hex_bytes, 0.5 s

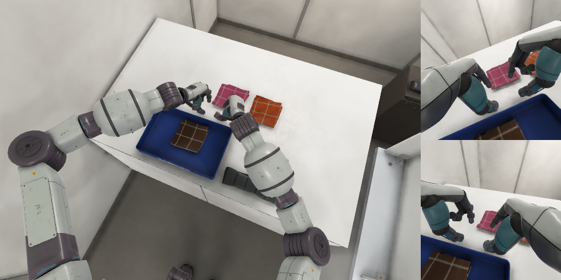R 18 938 497, -44 87 21, 39 -2 92, 26, tips 21 26 153, 22 90 155, 9 55 93. L -61 941 531, 24 97 -9, -41 2 -91, 26, tips 21 -26 153, 22 -90 155, 9 -54 92. Base. Camera 1847, -4 93 36, 100 4 0

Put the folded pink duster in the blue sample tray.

5C2B0188A83A85D846C8B8008008008008008008008008009724F0A0678C7A3817C89800800800800800800800800800800800800
